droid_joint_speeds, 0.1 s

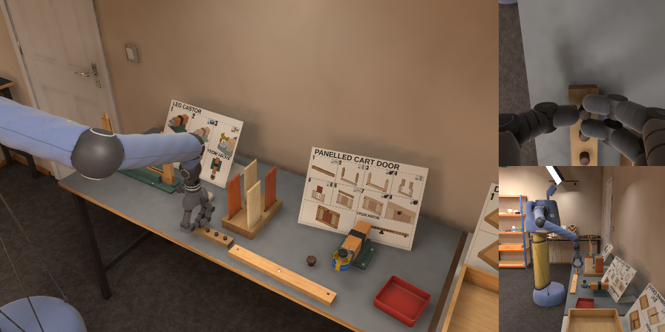R joints 74 51 -102 87 -62 -9 103, 765 -419 37, 4 2 -100, 93 37 5, 2, tips 0 -14 158, 15 10 160, -15 9 159. Torso joints 892. Base. Camera 320 -1587 1101, 42 73 -54, 86 -51 -2

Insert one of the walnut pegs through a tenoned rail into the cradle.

[0.05, 0.03, 0.04, 0.06, -0.09, 0.01, 0.03, 1.00, 0.000, 0.000, 0.000, 0.000, 0.000, 0.000, 0.000, 0.000, 0.000, 0.000, 0.000, 0.000, 0.00]
